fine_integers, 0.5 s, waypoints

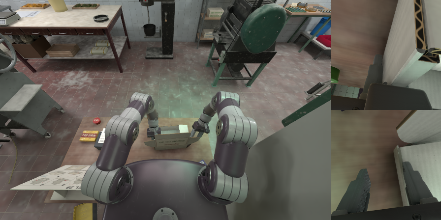R 362 -207 83, -43 31 -85, -6 93 37, 50. L 337 78 33, -52 -3 -85, 8 -100 -2, 13. Base. Head 0 54. Camera 14 1 909, 58 0 -81, 0 -100 0
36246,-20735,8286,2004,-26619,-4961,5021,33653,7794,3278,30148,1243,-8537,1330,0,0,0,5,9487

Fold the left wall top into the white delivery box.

35895,-15138,8500,2183,-25484,-4689,5094,33618,7476,3281,30101,1199,-9135,647,8,-18,-4,-24,9485
